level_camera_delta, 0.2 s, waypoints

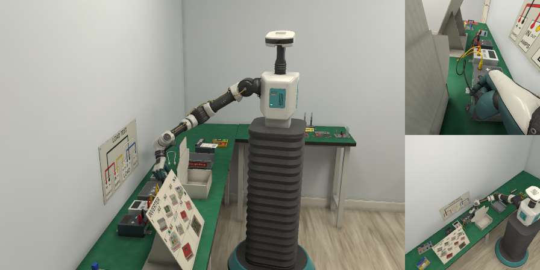R -197 840 1871, 43 88 -22, -42 -2 -91, 9, tips 15 29 124, 15 64 126, 6 43 72, -10 40 65, -21 39 59. Base. Camera 920, 0 30 96, 100 1 0

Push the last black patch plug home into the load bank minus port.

R503517502501500497501t500500499i499500500m499502505r500500503l500500500 B500500500
